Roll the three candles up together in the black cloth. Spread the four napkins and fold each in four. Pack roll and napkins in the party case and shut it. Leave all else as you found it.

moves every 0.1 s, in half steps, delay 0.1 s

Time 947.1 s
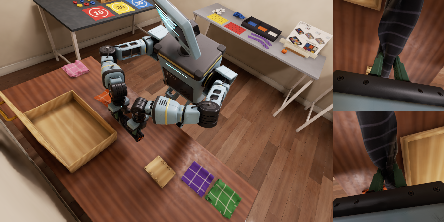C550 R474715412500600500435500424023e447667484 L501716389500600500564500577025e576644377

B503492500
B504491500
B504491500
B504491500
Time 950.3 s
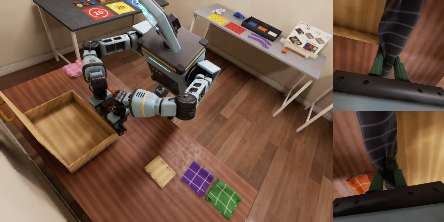C550 R450715419500600500435500424023e423667491 L477716396500600500564500577025e552644383

B501497500
hold
hold
B501498500
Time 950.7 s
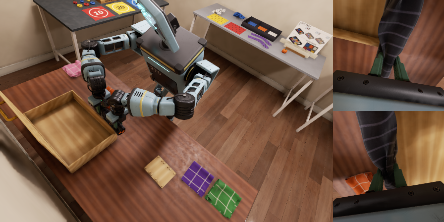C550 R449715419500600500435500424023e422667492 L476716396500600500564500577025e550644384

B502497500
B502495500
B503494500
B503493500
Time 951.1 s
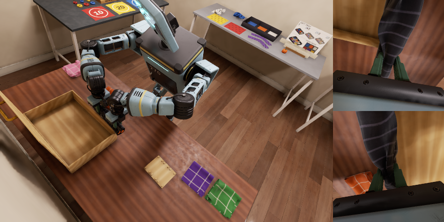C550 R447715420500600500435500424023e419667492 L474716397500600500564500577025e548644384

B503492500
B504491500
B504491500
B504491500
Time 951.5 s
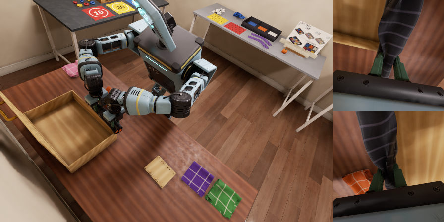C550 R444715421500600500435500424023e417667493 L471716398500600500564500577025e546644385

B504491500
B505491500
B504491500
B504492501
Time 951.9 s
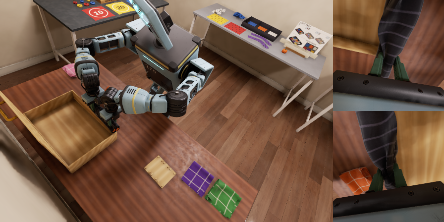C550 R440715422500600500435500424023e412667494 L467716399500600500564500577025e541644386

B503492501
B503493500
B503495499
B502496500
